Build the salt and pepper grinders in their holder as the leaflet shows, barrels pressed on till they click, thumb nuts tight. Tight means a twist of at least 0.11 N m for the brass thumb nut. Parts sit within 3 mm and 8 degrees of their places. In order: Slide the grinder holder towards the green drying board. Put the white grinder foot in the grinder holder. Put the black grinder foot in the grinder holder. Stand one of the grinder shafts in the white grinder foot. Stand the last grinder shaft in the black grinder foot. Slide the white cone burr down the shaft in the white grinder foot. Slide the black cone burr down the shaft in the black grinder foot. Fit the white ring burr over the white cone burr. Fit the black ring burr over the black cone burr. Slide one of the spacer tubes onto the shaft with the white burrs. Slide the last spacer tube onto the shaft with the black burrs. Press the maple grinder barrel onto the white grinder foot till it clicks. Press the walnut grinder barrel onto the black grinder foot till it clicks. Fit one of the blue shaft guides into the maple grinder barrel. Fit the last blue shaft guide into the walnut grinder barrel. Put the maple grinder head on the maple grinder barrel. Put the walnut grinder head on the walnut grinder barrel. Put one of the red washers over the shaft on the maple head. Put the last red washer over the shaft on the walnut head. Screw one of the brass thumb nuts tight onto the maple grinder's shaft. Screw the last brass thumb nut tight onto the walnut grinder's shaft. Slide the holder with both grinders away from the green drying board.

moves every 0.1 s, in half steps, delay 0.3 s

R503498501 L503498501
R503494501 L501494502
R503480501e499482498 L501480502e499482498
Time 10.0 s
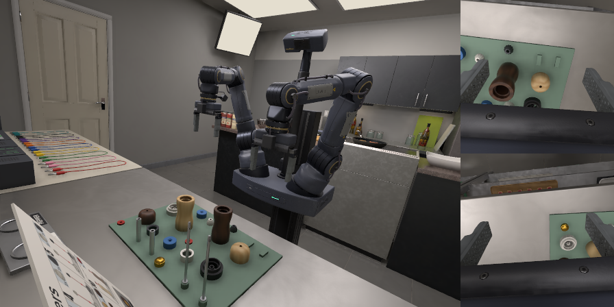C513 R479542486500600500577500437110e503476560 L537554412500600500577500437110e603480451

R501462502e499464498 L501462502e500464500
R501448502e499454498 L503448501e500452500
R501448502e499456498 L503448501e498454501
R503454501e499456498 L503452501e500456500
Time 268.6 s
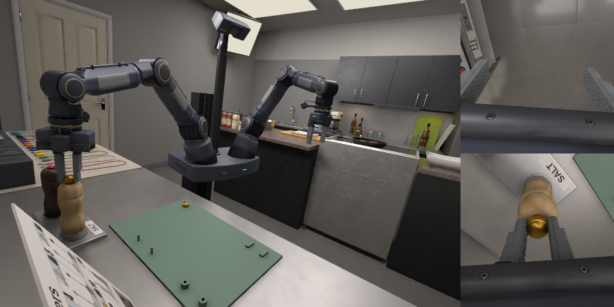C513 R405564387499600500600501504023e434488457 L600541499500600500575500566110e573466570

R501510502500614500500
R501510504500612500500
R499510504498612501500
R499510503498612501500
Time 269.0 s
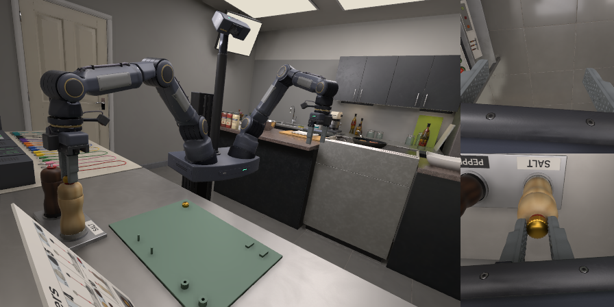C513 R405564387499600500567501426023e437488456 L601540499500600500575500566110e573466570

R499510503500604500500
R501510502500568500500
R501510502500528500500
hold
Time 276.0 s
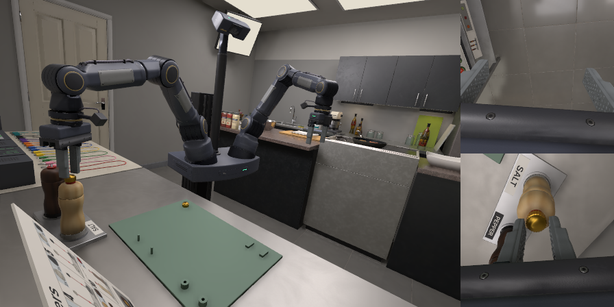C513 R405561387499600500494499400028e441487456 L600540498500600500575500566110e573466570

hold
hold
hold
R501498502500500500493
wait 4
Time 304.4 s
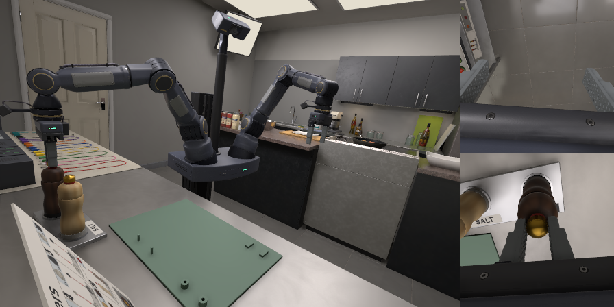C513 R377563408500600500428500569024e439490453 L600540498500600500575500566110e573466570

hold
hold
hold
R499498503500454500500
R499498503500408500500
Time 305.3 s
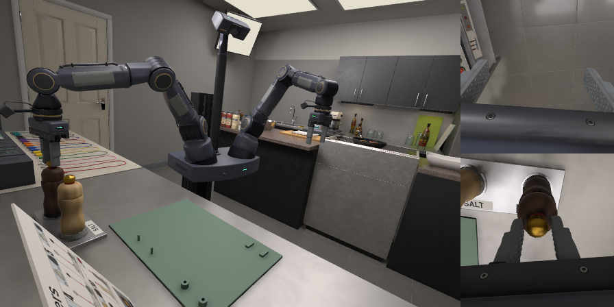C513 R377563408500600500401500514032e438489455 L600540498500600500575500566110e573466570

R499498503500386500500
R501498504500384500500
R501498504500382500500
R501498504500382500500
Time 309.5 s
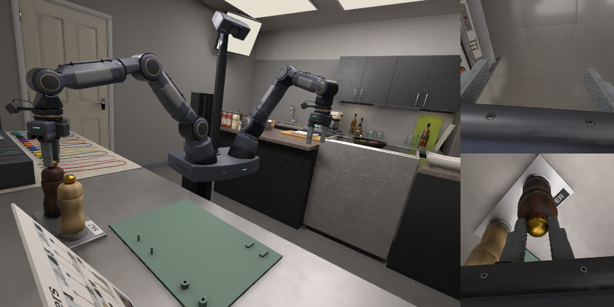C513 R377563408499600500503500600024e422484469 L601541498500600500575500566110e573466570

R499510504500618500500
R499510504500616500500
R499510503500616500500
R499510503500618500500
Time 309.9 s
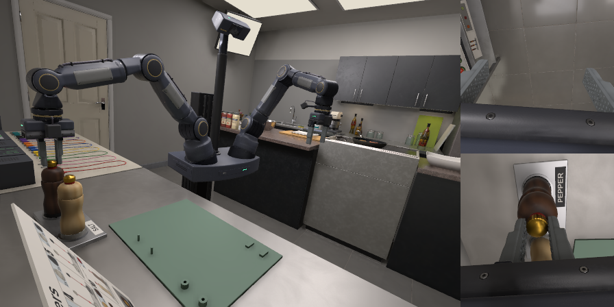C513 R377563408499600500575500566024e425484467 L601541498500600500575500566110e573466570

R499510503500618500500
R501510504500616500500
R501510504500616500500
R499510504500616500500
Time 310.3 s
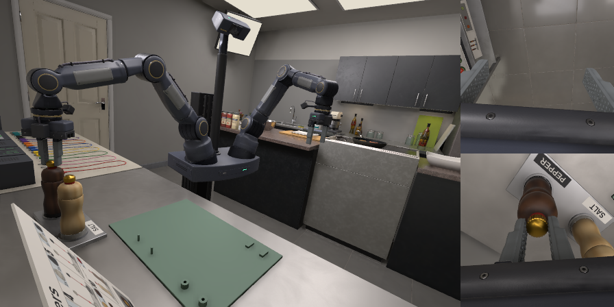C513 R377563408500600500598500480024e427484465 L601541498500600500575500566110e573466570

R499510503500616500500
R499510503500618500500
R499510503500618500500
R501510504500616500500
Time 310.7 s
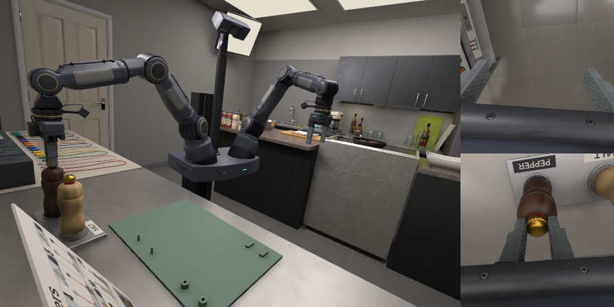C513 R377563408500600500561500421024e430485463 L601541498500600500575500566110e573466570

R501510504500616500500
R501510504500614500500
R499510504500614500500
R499510503500618500500
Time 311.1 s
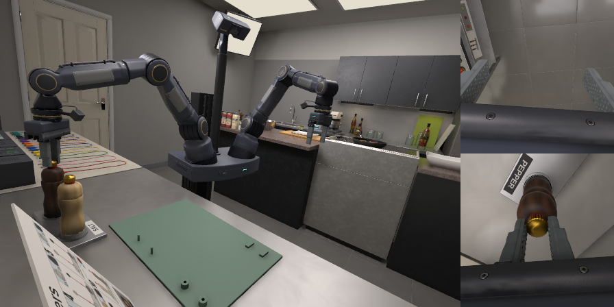C513 R377563408499600500474500403024e432486460 L600541498500600500575500566110e573466570

R499510503500620500500
R501510502500618500500
R501510502500618500500
R501510504500618500500
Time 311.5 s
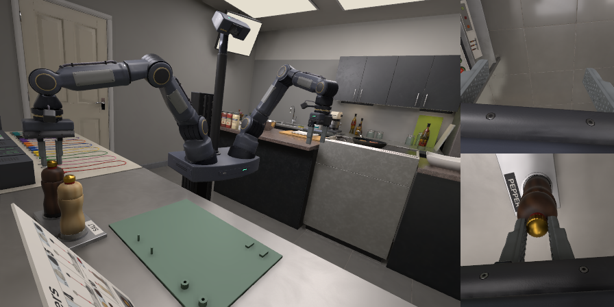C513 R377563408500600500412500453024e435487458 L600540498500600500575500566110e573466570

R499510504500616500500
R499510503500616500500
R501508502500608500500
R501504502500570500500
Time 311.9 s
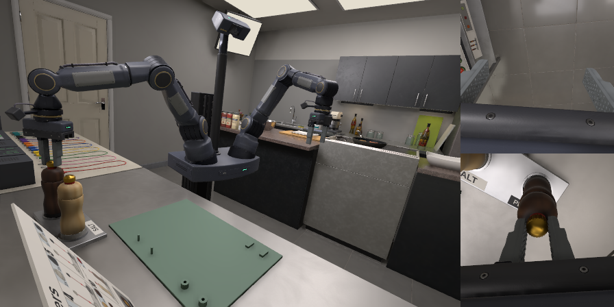C513 R377563408500600500403500524024e438489455 L601540498500600500575500566110e573466570

R499498504500530500515
R499498503500506500508
hold
hold
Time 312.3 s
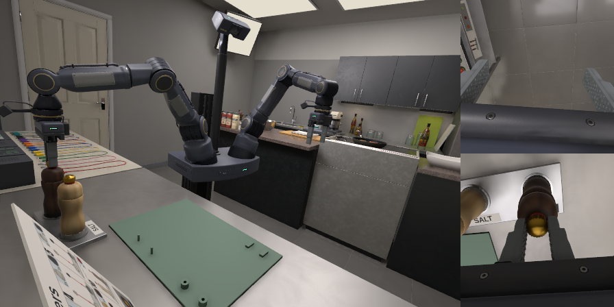C513 R377563408500600500427500569024e439490453 L600541498500600500575500566110e573466570

R501498504
hold
hold
hold
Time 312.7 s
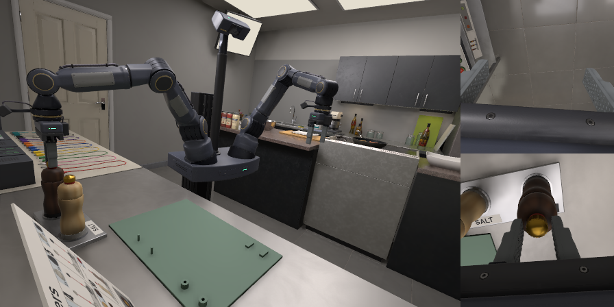C513 R377564408500600500427500568032e440490453 L600540498500600500575500566110e573466570

R499498503500456500500
R499498503500410500500
R499496504500388500500
R501498504500386500500
R501498502500384500500
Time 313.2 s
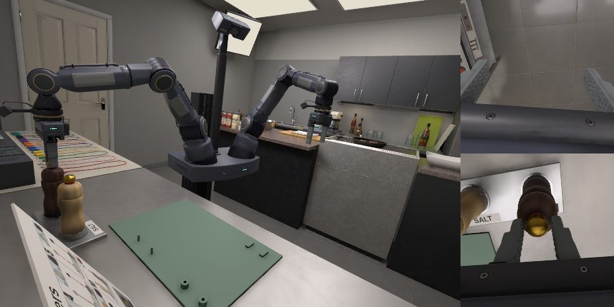C513 R377563408500600500410500543032e438489454 L600540498500600500575500566110e573466570

R501498502500386500500
R499498503502386499500
R499498504502386499500
R501498504500386500500
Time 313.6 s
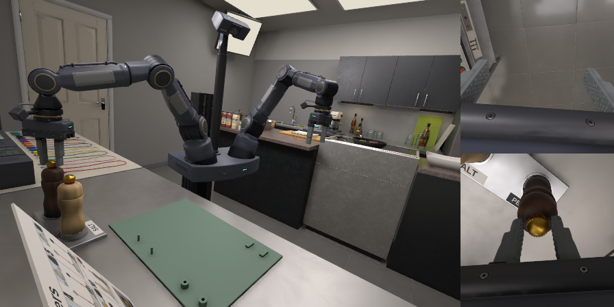C513 R377563408499600500404499473032e436487457 L600540498500600500575500566110e573466570

R501498504499384498500
R501498502499386498500
R499498503500384500500
R499498503500386500500
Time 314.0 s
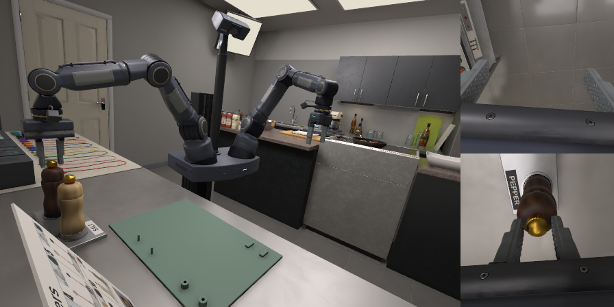C513 R377564408500600500462500407032e433486460 L600540498500600500575500566110e573466570

R501498504500386500500
R501498504500386500500
R501498504500384500500
R499496503502384499500
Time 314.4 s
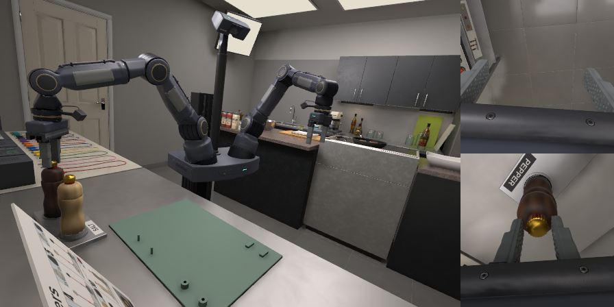C513 R377563408500600500542500409032e430485462 L600540498500600500575500566110e573466570

R499496503502386499500
R501498502500386500500
R501498504500386500500
R501498504500386500500
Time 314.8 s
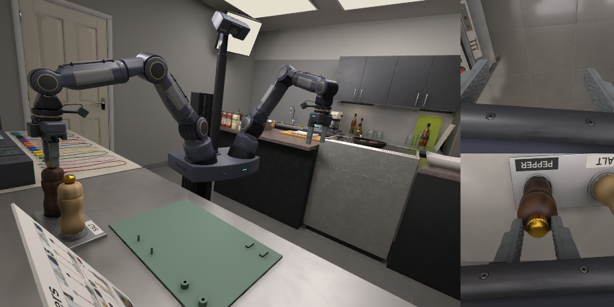C513 R377563408500600501592501460032e427484465 L600540498500600500575500566110e573466570

R499498503500388500500
R501498502499386498500
R501498502500384500500
R499498504500386500500
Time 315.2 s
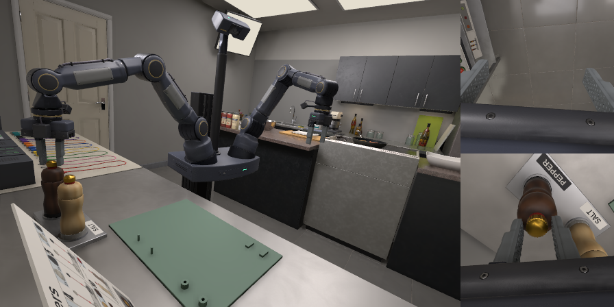C513 R377563408499600500592500539032e425484467 L600540498500600500575500566110e573466570

R499498504500386500500
R499498503500384500500
R501498502500386500500
R501498502500386500500
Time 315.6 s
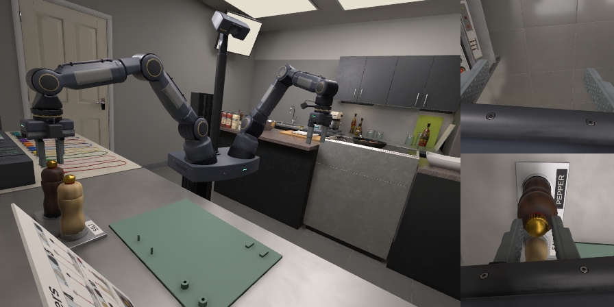C513 R377563408500600500523500597032e422484469 L600540498500600500575500566110e573466570

R501498504500394500500
R501498504500432500500
hold
R501498502500496500500
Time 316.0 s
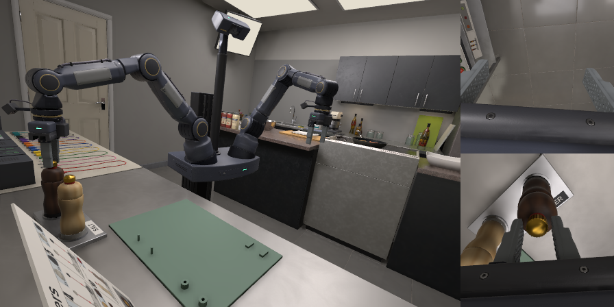C513 R377563408499600500447499585032e420484470 L600540498500600500575500566110e573466570

R501498502500500500483
hold
hold
hold
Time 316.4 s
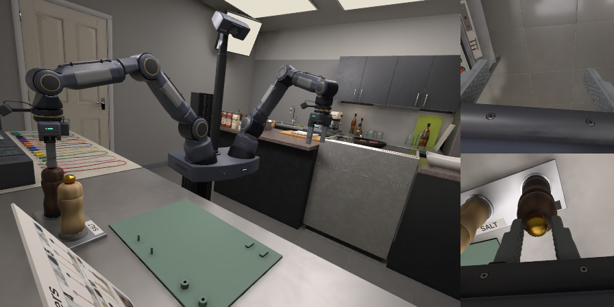C513 R377563408499600501436499577032e420484471 L600540498500600500575500566110e573466570

hold
hold
hold
hold
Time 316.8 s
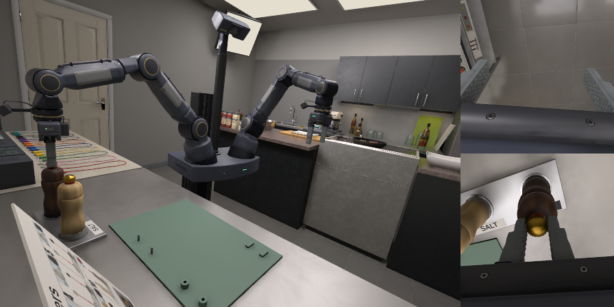C513 R377563408499600500437499577024e420484471 L600540498500600500575500566110e573466570

R499504503
R499508503500508500500
R499510504500546500500
R501510504500586500500
R501510504500610500500
R499510503500618500500
R499510504500618500500
R499510504500618500500
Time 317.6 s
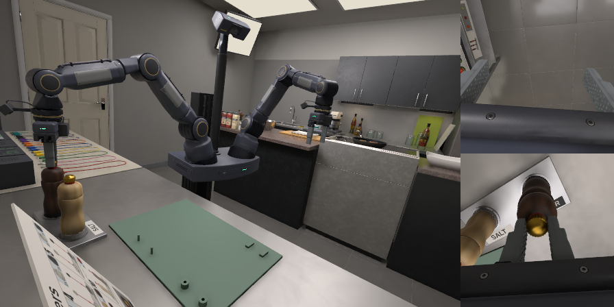C513 R377563408499600500471500596024e421484469 L600541498500600500575500566110e573466570

R501510504500618500500
R501510502500616500500
R499510503500618500500
R499510504500618500500
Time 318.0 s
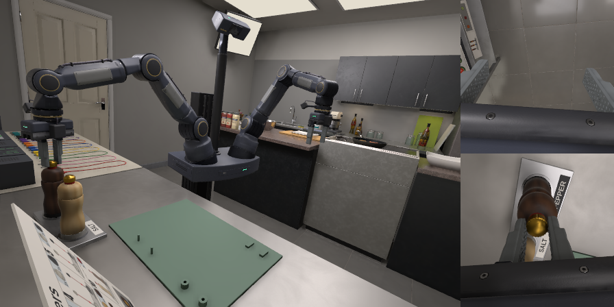C513 R377564408499600500559500581024e424484467 L601541498500600500575500566110e573466570

R499510504500616500500
R499510504500616500500
R499510504500618500500
R501510504500618500500
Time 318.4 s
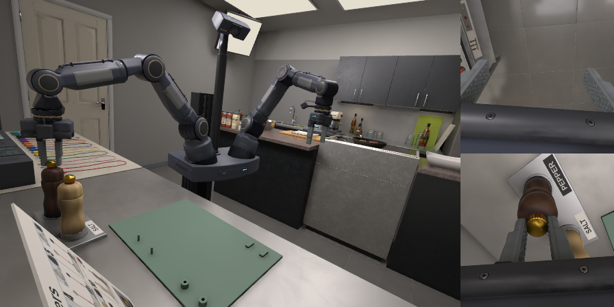C513 R377564408499600500598501522024e426484465 L601541498500600500575500566110e573466570

R499510503500618500500
R499508503500616500500
R499508504500616500500
R501510504500618500500
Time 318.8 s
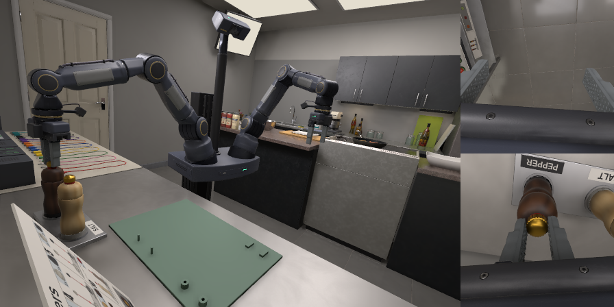C513 R377564408499600500582501443024e429485463 L601541498500600500575500566110e573466570

R501510504500616500500
R501508504500616500500
R499508504500616500500
R499508504500616500500
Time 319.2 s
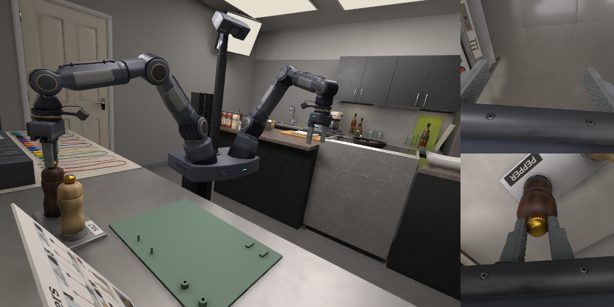C513 R377564408499600500514500401024e432485461 L600540498500600500575500566110e573466570

R499508503500618500500
R501508502500618500500
R501508502500616500500
R501508504500616500500
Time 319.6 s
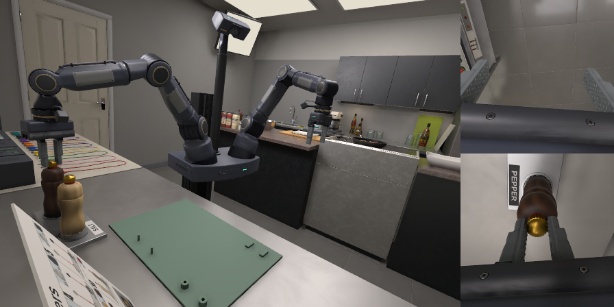C513 R377564408500600500430500429024e434487458 L600540498500600500575500566110e573466570

R501508504500618500500
R501508504500618500500
R499508504500616500500
R499508503500608500500
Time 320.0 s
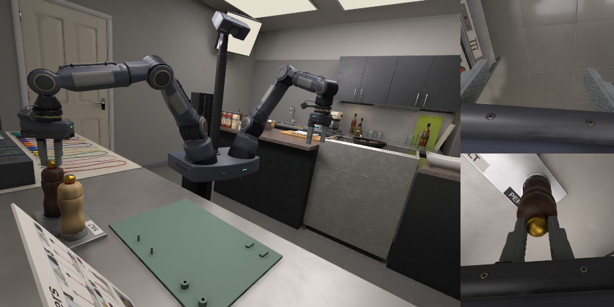C513 R377564408500600500400500493024e437488455 L600540498500600500575500566110e573466570

R501502502500570500500
R501498502500530500514
R501496504500506500508
hold
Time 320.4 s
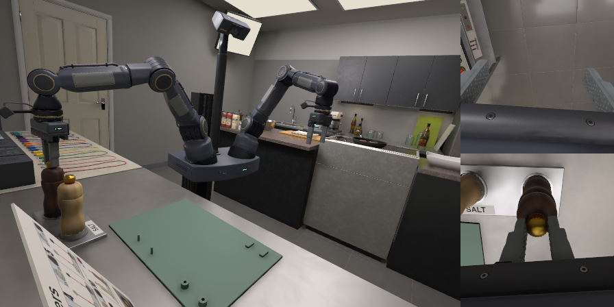C513 R377564408500600500423500564024e439490453 L600540498500600500575500566110e573466570

hold
hold
R499498503
hold
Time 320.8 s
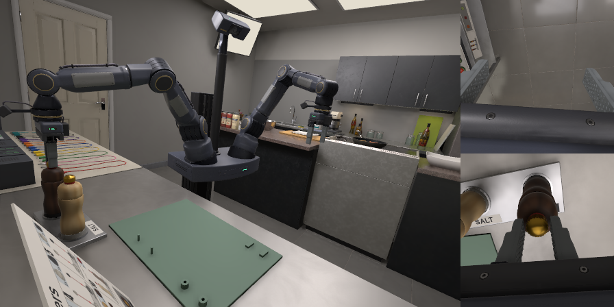C513 R377564408500600500427500569038e440490453 L600540498500600500575500566110e573466570

hold
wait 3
R501498504500456500500
R501498504500410500500
R499498504500388500500
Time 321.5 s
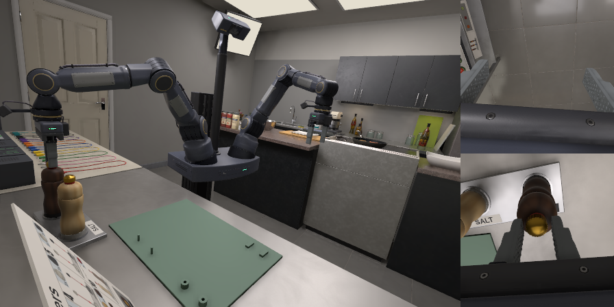C513 R377564408500600500427500568032e439490453 L600540498500600500575500566110e573466570

R499498503500384500500
R499498503500382500500
R501498502500384500500
R501498504500384500500
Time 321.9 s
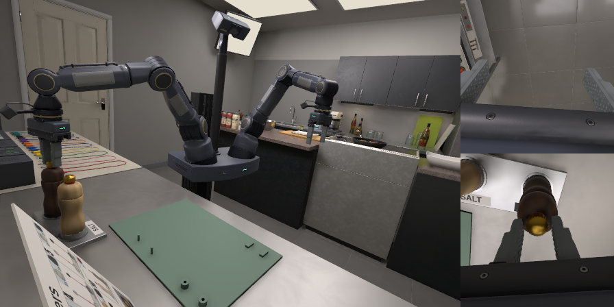C513 R377564408500600500401500515032e437488456 L600540498500600500575500566110e573466570

R501498504500386500500
R499498503500384500500
R499498503502384499500
R501498502502386499500
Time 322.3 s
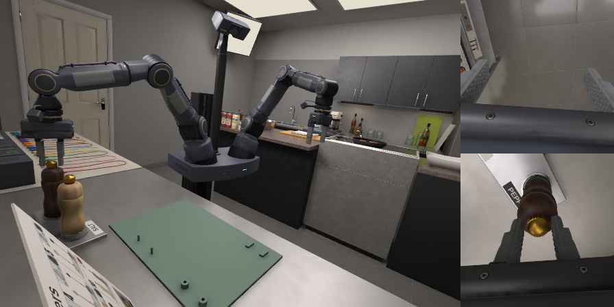C513 R377564408499600500422500438032e434486459 L600540498500600500575500566110e573466570

R501498504500386500500
R501498504499384498500
R499496504499386498500
R499498503500384500500
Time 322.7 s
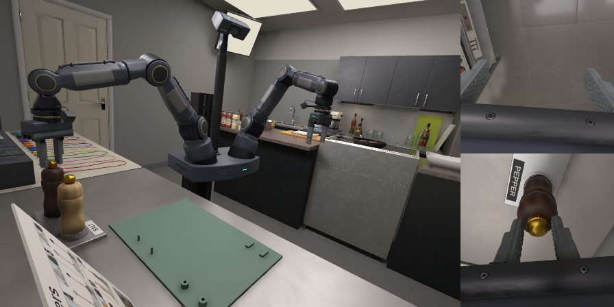C513 R377564408499600500504500400032e432485461 L600540498500600500575500566110e573466570

R501498502500386500500
R501498502500386500500
R501498502500384500500
R499498504500384500500
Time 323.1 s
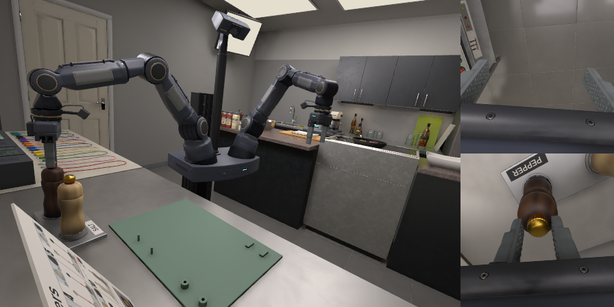C513 R377564408500600500568500426032e429484464 L600540498500600500575500566110e573466570

R499498504500386500500
R501498502500386500500
R501498502500384500500
R499498503500386500500
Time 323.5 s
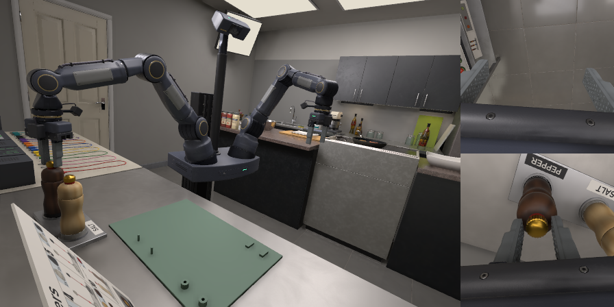C513 R377564408500600500600500500032e426484466 L600540498500600500575500566110e573466570

R499498504500386500500
R501498504500384500500
R501498504500384500500
R501498502500384500500
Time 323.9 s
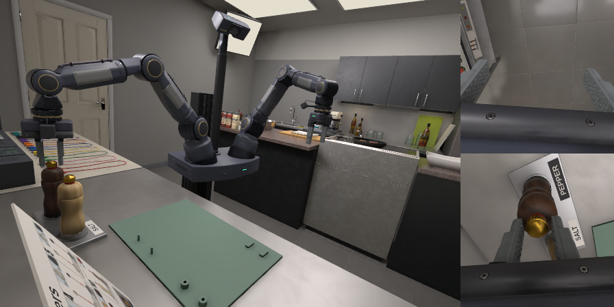C513 R377564408500600500568500573032e424484468 L600540498500600500575500566110e573466570

R499498503500386500500
R501498502500386500500
R501498504500394500500
R501498504500432500500
